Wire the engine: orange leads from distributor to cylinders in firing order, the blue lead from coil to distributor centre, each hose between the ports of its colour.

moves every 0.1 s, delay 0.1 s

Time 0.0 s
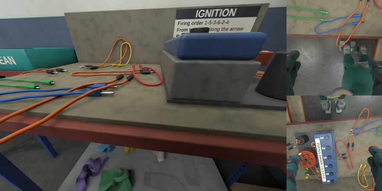C528 R513430294500600500401500517126t500425646i512574647m488574647e575401264 L441459277500600499599500484126t500575645i512426647m488426647e379418240 E509527

hold
R500497499e500504506 L500497500
R500489498501500500500e499507516 L500490499501500500500e497494503
R500480498e497502517 L500481498e496486503
R499473498501500500500e495489508 L500474498501500499500e499477498
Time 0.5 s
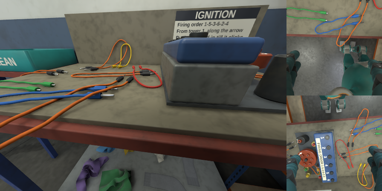C528 R513430293500600501401500517126t500425646i512574647m488574647e574405267 L441459276500600500599500484126t500575645i512426647m488426647e378420240 E509528

R499469497e494479497 L499470498501500500500e502471492
R499473497501500500500e496477493 L499474498e503470490
R500479499e497479493 L500479499e503470489
R500482500e497480493 L501481500e504470487
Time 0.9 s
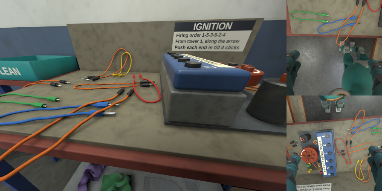C528 R512429291500600503401499517126t500425646i512574647m488574647e572409265 L441459274500600501599501484126t500575645i512426647m488426647e379420236 E509527

R500483501e497481492 L500482501e505470487
R501486502499500500500e496483492 L500485501e506469487
R501492505e498486492 L500491502499500500500e508467487
R501501506498500500500e499495497 L501499504498500500500e507478494
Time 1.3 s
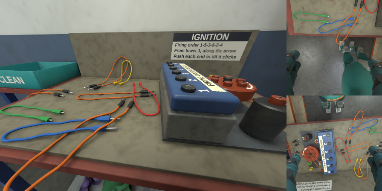C528 R512435290500600502401500517126t500425646i512574647m488574647e570413260 L441464273500600501599501484126t500575645i512426647m488426647e382416228 E509527

R501505505
L500503502
hold
hold
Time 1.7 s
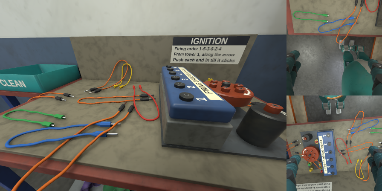C528 R512438292500600500401500517126t500425646i512574647m488574647e570415260 L441467274499600499599500484126t500575645i512426647m488426647e383415228 E509527

E497499
E481495
E452488
E417479
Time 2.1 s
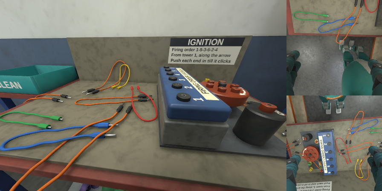C527 R510438292500600500401500513126t500425646i512574647m488574647e569415263 L439467272500600499599500488126t500575645i512426647m488426647e382416224 E507527

E387472
E368467
E364466
E374469
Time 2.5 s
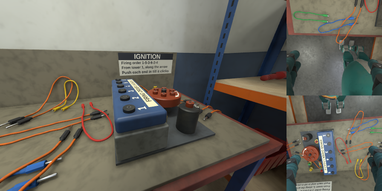C520 R479441288500600500406500467126t500425646i512574647m488574647e544418290 L425469238500600499594500534126t500575645i512426647m488426647e396419170 E480520

E398475
E432483
hold
hold
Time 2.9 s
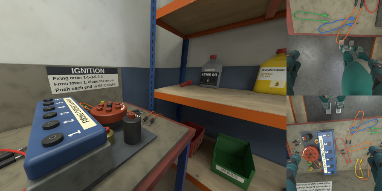C514 R455443274500600500428500431126t500425646i512574647m488574647e514420302 L426472206500600499572500570126t500575645i512426647m488426647e428421132 E456514

hold
hold
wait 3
B502502494
B508507480
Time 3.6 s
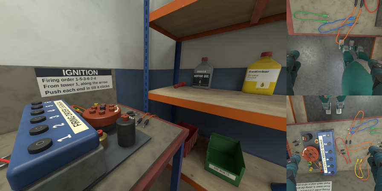C514 R453443272500600500430500429126t500425646i512574647m488574647e512420302 L427472204500600499569500572126t500575645i512426647m488426647e431421130 E454514

B515512463
B521517449
B526520439
B528522434
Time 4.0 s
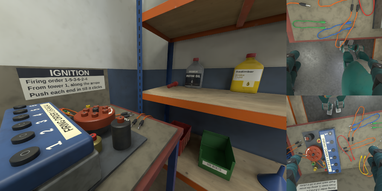C514 R453443272500600500430500429126t500425646i512574647m488574647e512420302 L427472204500600499569501572126t500575645i512426647m488426647e431421130 E454514

B527521435
B523519442
B519515453
B512510469
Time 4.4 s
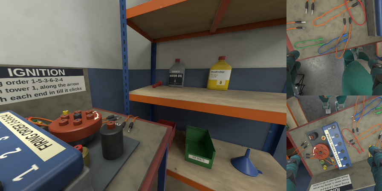C514 R453443272500600500430500429126t500425646i512574647m488574647e512420302 L427472204500600499569500572126t500575645i512426647m488426647e432421130 E454514

B505504486
hold
hold
hold
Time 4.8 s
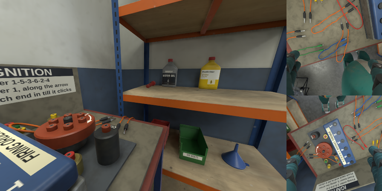C514 R453443272500600500430500429126t500425646i512574647m488574647e512420302 L427472204500600499569500572126t500575645i512426647m488426647e431421130 E454514

hold
hold
hold
hold
